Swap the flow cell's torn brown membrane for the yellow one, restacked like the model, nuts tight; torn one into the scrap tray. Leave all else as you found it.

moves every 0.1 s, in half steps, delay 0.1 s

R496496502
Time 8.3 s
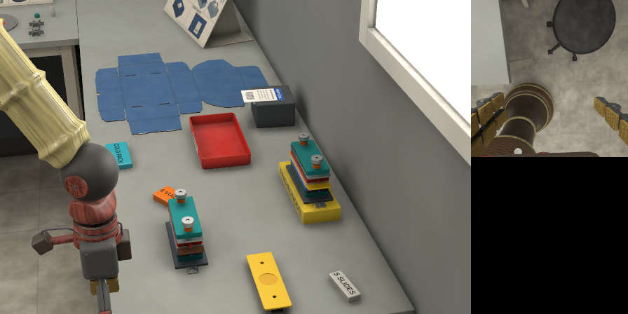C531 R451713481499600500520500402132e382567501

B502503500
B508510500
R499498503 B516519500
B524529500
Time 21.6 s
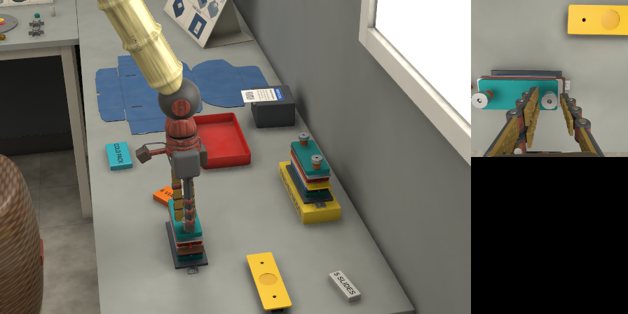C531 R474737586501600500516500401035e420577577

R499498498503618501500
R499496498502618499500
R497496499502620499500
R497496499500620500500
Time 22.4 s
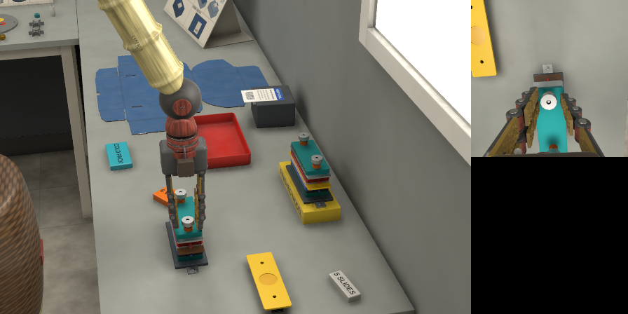C531 R474737586500600499400500493035e420578578

R499496498502620499500
R499498498500620500484
R497498499500620500500
R497498499502612499500
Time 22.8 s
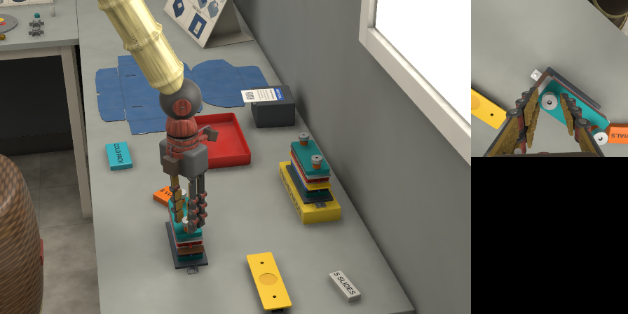C531 R474737586499600500428500569035e420578577

R499496498502574499500
R499496498500522500500
R499496498500458500500
R499498498499410498500
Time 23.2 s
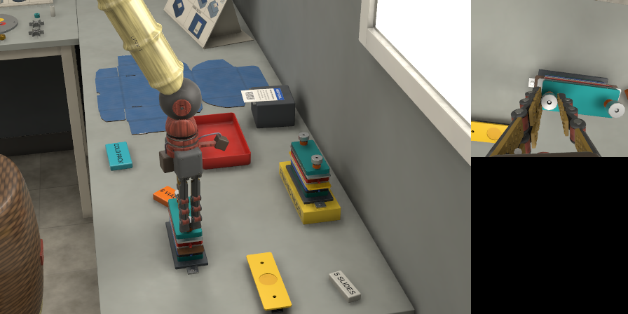C531 R474737586500600500460500592026e420578577

R499498498499386498500
R499498498497380499493
R499496498498380501500
R499496498500380500500
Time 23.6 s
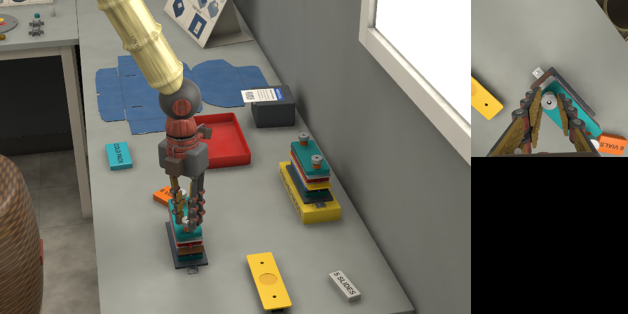C531 R474737586500600500407500537025e420578577

R497496499500380500500
R497496499500380500500
R497496499500380500500
R497496499500380500500
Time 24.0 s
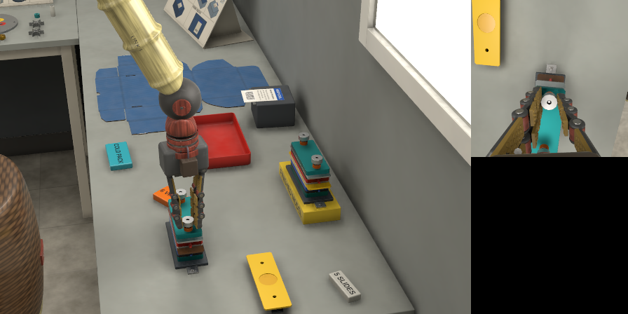C531 R475737586500600500410500456025e420578577

R497496499498380501500
R497496499498380501500
R497496499498380501500
R496496500498380501500
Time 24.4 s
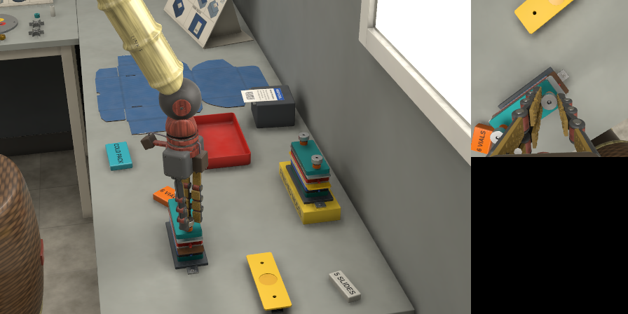C531 R475737586500600500472500404025e419578577

R496496500498380501500
R496496500497380499500
R495496498497380499500
R495496498497380499500
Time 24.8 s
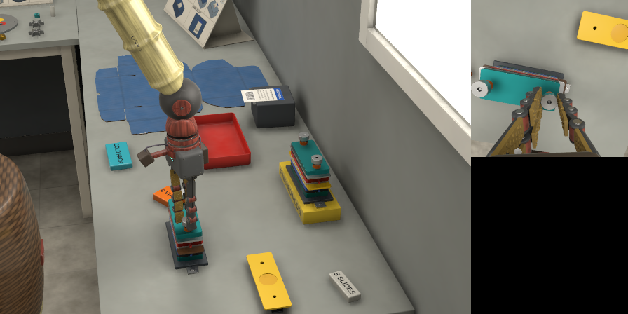C531 R475736586500600500552500415024e419577577

R495496498498380501500
R496496497498378501500
R496496497497378499500
R496496497497380499500
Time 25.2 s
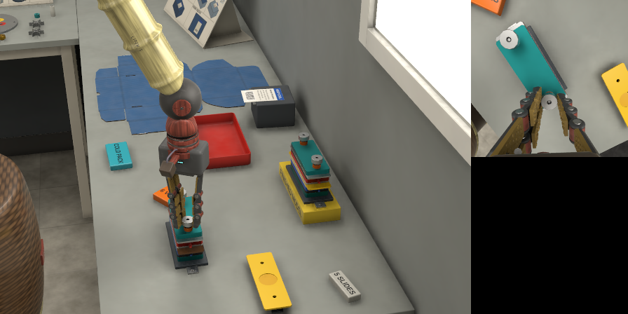C531 R475736586500600501598500482025e419577577

R496496497497380499500
R496496497498380501500
R496496497498380501500
R496496497500380500510
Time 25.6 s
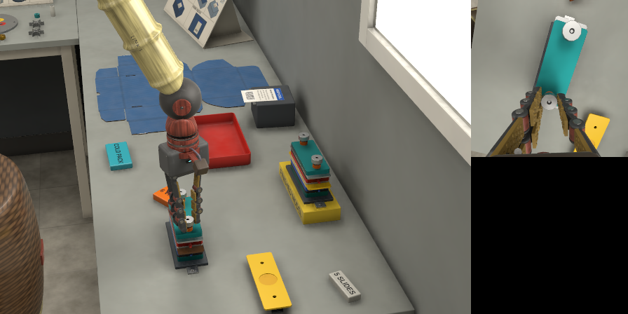C531 R475736586500600500580500560024e419578577

R496496497500380500500
R496496497497386499500
R498496496497426499500
R498496496500468500500
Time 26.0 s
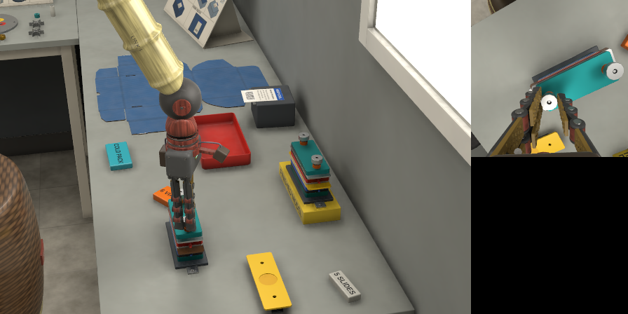C531 R474737586500600500513500599027e419578577

hold
R499498498500500500500
hold
hold
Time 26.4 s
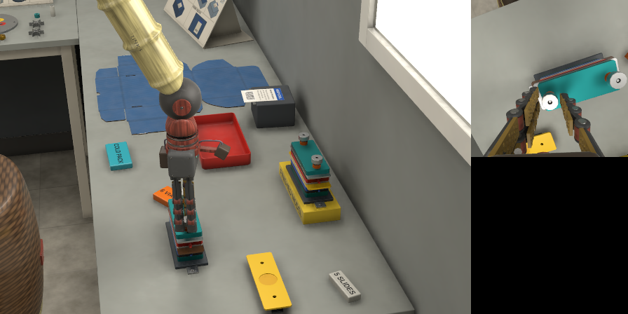C531 R474736586500600500507500600035e419578577

hold
R497498499500546500500
R497498499502594499500
R499496498502618499500
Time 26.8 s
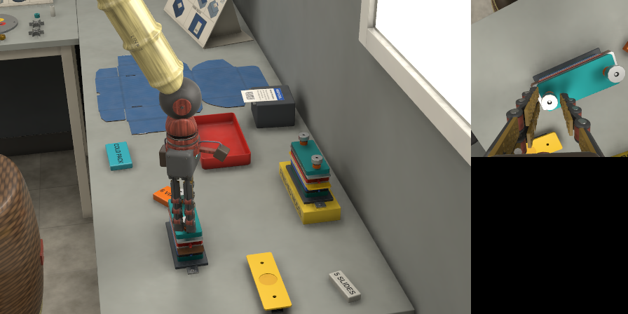C531 R474736586500600500526500597035e419578577

R498496496502620499500
R498496496500620500500
R497498499500620500500
R500498500500620500500
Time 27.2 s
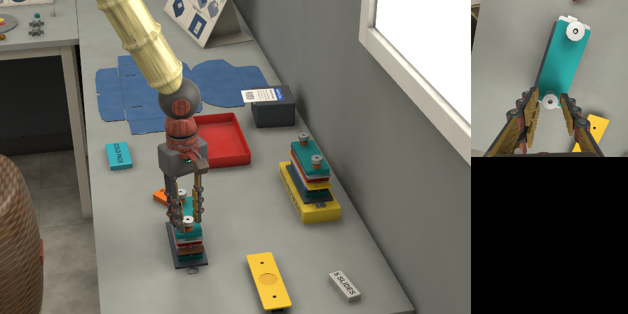C531 R474736586500600500589500546035e419577577

R499498498502620499500
R498496496502620499500
R496496497502620499500
R497496499503620501500
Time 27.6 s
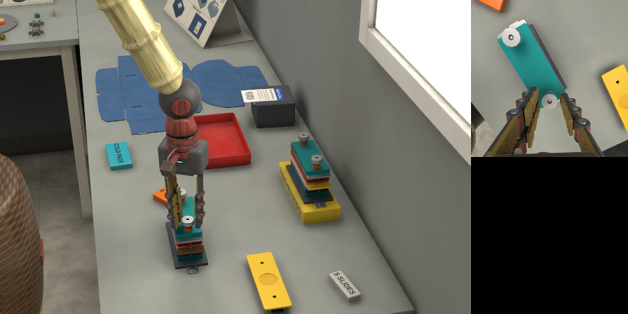C531 R474736586500600500593500465035e419578577

R497498499503620501500
R499498498500620500500
R499498498500620500500
R499496498502620499500
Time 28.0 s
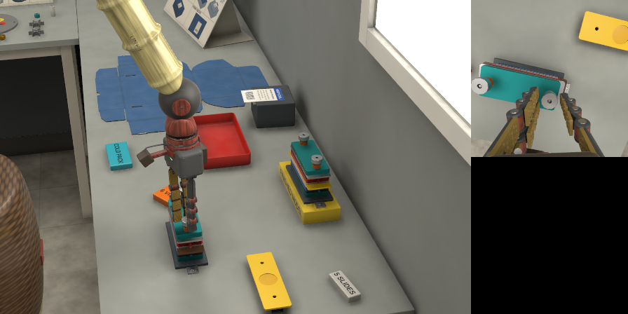C531 R474737586500600500536500407035e419578577

R499496498502620499500
R496496497502620499500
R497496499501618502500
R497498499503618501500
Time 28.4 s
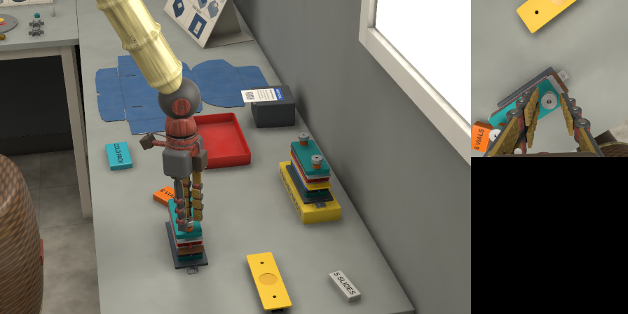C531 R474736586500600500455500411035e419578577

R499498498502620499500
R498498496500620500500
R499496498500620500500
R500496500502620499500
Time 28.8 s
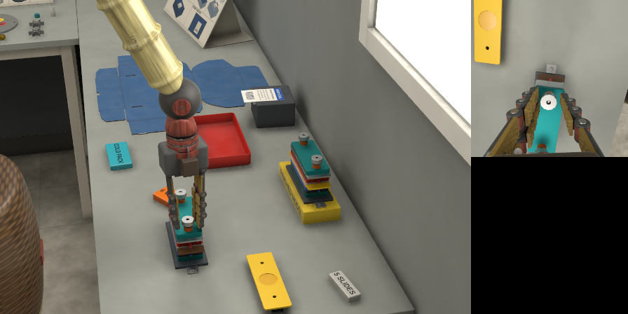C531 R474736586500600500404500472035e419578577

R497496499502620499500
R497496499502620499500
R497498499500620500485
R499498498500620500500
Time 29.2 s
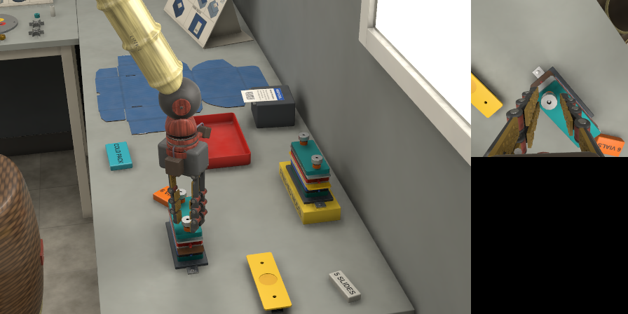C531 R474736586500600500415500553035e419578577

R499498498500612500500
R499496498502574499500
R497496499502522499500
R496496497500458500500
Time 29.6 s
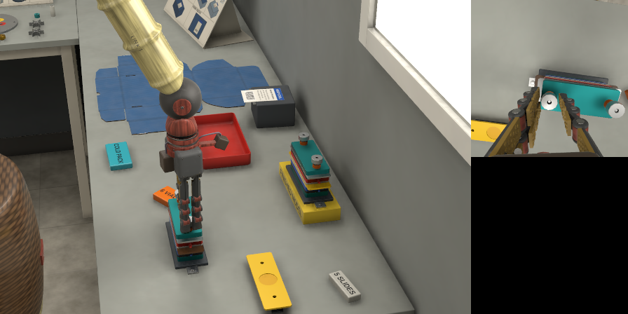C531 R474736586500600500463500593027e419578577

R498496496498410501500
R498496496498386501500
R496496497500380500494
R497496499500380500500
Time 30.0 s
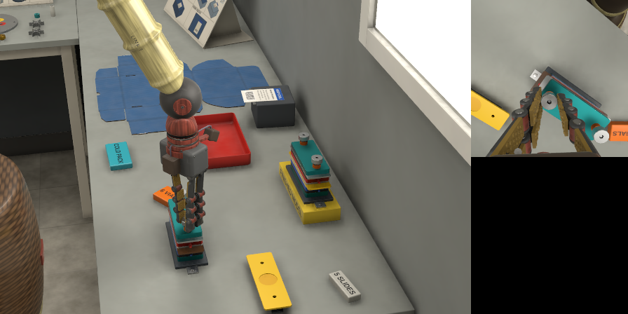C531 R474736586500600500417500556025e419578577

R497496499500380500500
R497496499500380500500
R497496499500380500500
R497496499500380500500
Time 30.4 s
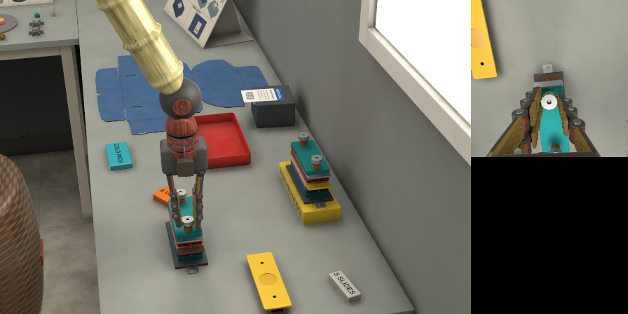C531 R474736586500600500403500476025e419578577

R497496499500380500500
R497496499499380498500
R497496499497380499500
R497496499498380501500
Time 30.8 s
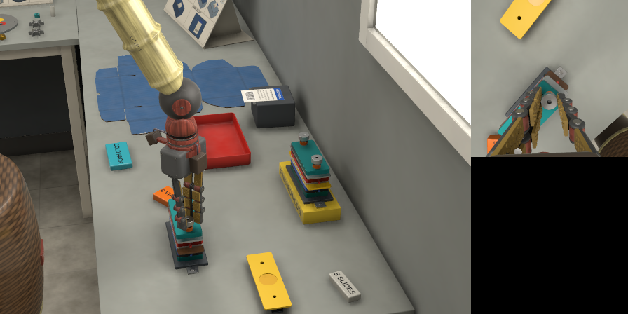C531 R475736586501600500462500407025e419578577

R497496499498380501500
R497496499498380501500
R497496499498380501500
R497496499498380501500
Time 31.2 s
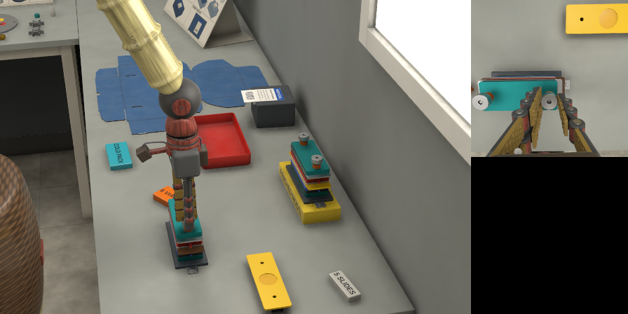C531 R475736586500600500534500406024e419578577

R497496499498380501500
R496496497497380499500
R496496497499380498500
R496496497499380498500
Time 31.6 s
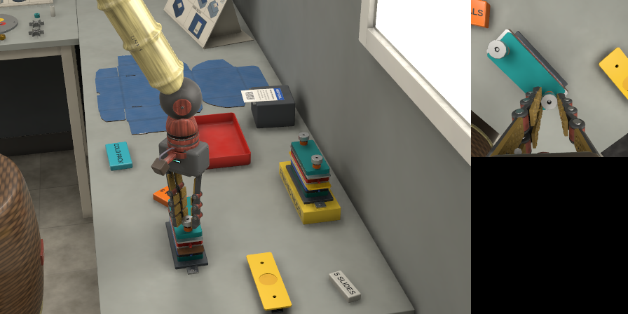C531 R475736586500600500596500471024e419578577

R496496497498380501500
R496496497497380499500
R496496497497380499500
R496496497500380500500
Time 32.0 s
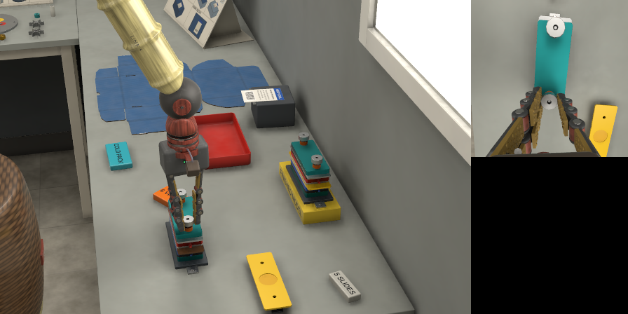C531 R475736586500600500591500542024e419578577

R496496497500380500510
R496496497498380501500
R496496497497386499500
R496496497500426500500
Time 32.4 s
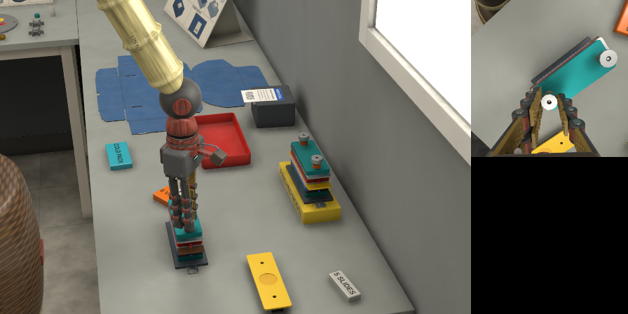C531 R475736586500600500529500596024e419578577

R496496497500470500500
hold
hold
R499498498500500500500
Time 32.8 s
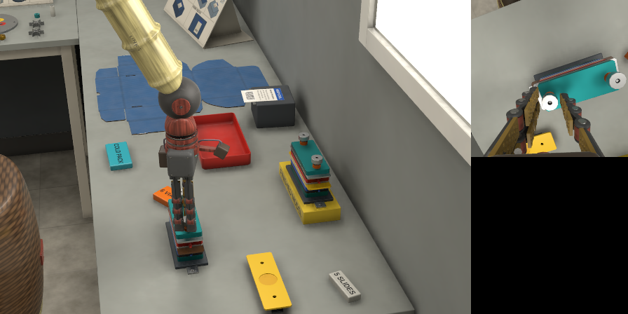C531 R474736586500600500507500600035e419578577

hold
R499498498
hold
hold
R499496498500546500500
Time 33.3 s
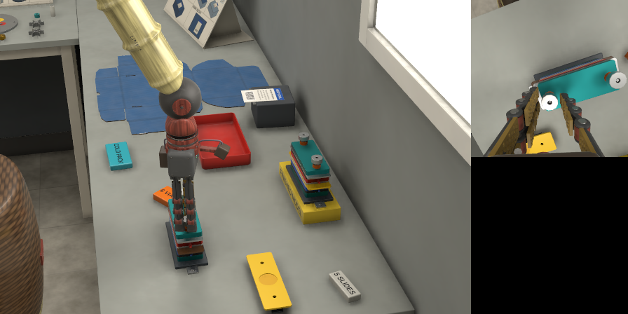C531 R474736586500600500507500600035e419578577

R499496498500592500500
R499496498502618499500
R497498499502620499500
R497498499502620499500
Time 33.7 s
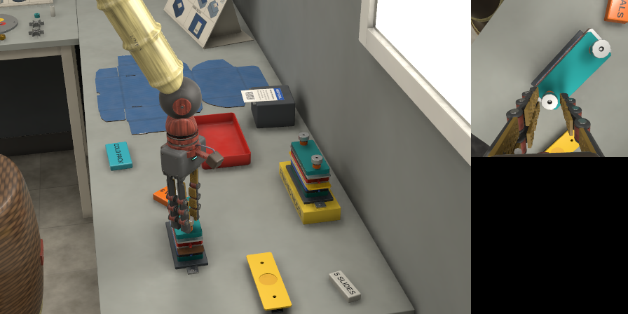C531 R474736586500600500563500578035e419578577

R497496499500620500500
R499496498500620500500
R499496498500620500500
R499498498502620499500
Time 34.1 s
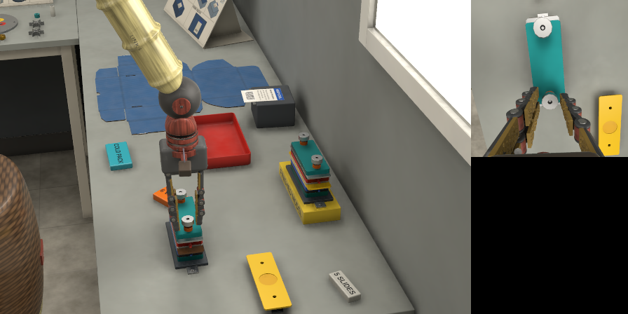C531 R474736586500600500600500506035e419578577

R498498496502620499500
R498498496502620499500
R497496499502620499500
R497496499503620501500
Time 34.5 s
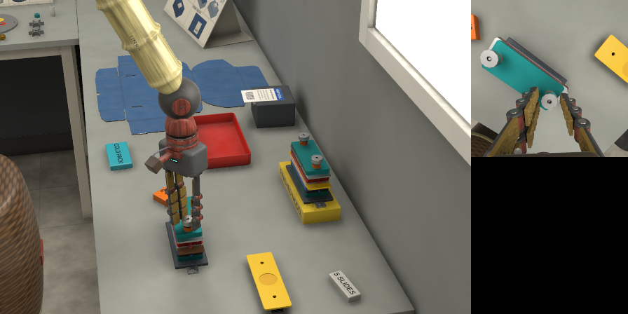C531 R474736586501600500563500423035e419578577

R497496499501620502500
R499498498501620502500
R499498498500620500500
R498498496502620499500
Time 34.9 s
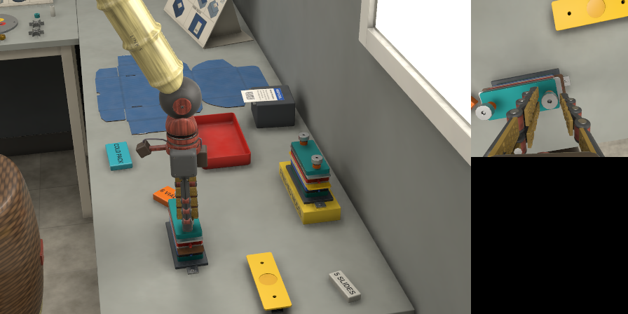C531 R474736586500600500485500401035e419578577

R497496499502620499500
R497496499502620499500
R499496498500620500500
R499498498500620500500
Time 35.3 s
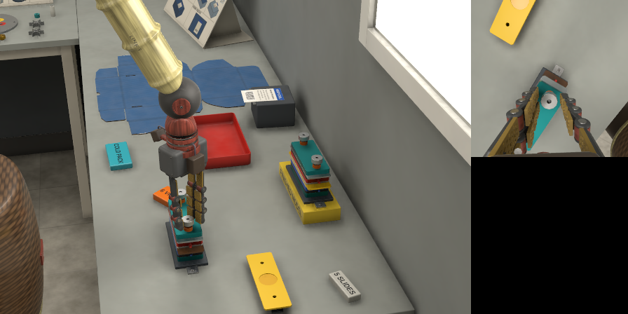C531 R474736586500600500423500436035e419578577

R499498498500618500500
R497496499502618499500
R497496499502620499500
R496496497502620499500
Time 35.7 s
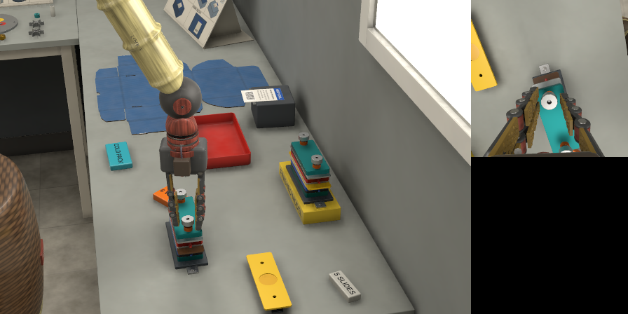C531 R474736586500600500401500514035e419578577

R499498498500620500485
R499498498500620500500
R499498498502612499500
R497496499502574499500
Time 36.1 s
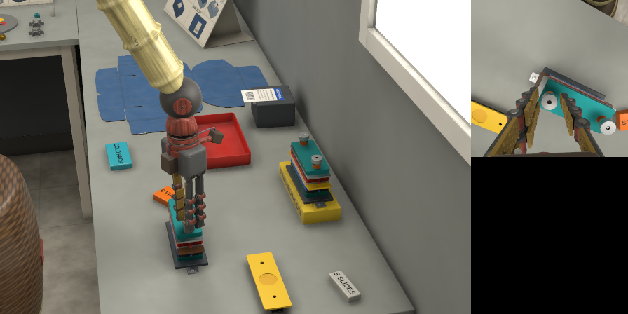C531 R474736586500600500444500583034e419578577

R497496499500524500500
R499496498500458500500
R499496498500410500500
R497496499500384500493
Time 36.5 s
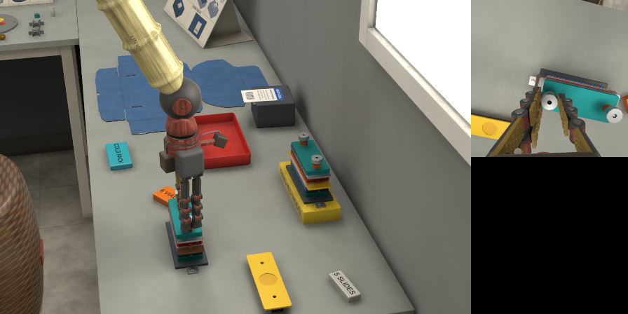C531 R474736586500600500446500584025e419578577

R497496499500380500504
R497496499500380500500
R497496499499380498500
R497496499499380498500
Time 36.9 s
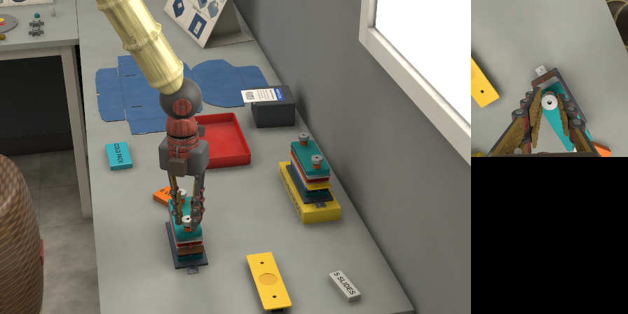C531 R475736586500600500401500517025e419578577

R497496499499380498500
R497496499498380501500
R497496499498380501500
R497496499500380500500
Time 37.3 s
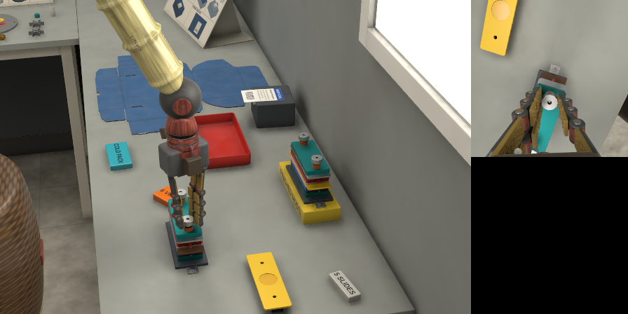C531 R475736586500600500421500438025e419578577

R496496500500380500500
R496496500498380501500
R495496498498380501500
R495496498498380501500
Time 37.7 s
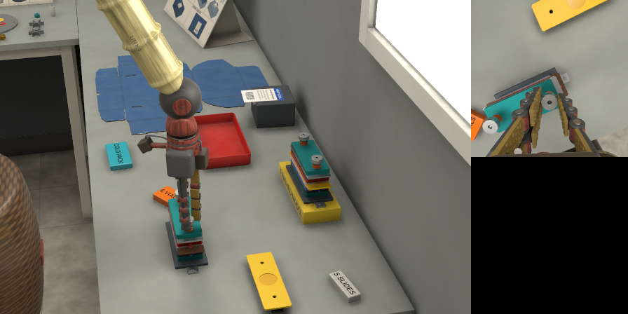C531 R475736586500600500493500400025e418578577

R496496497497380499500
R496496497497380499500
R496496497497380499500
R496496497498380501500
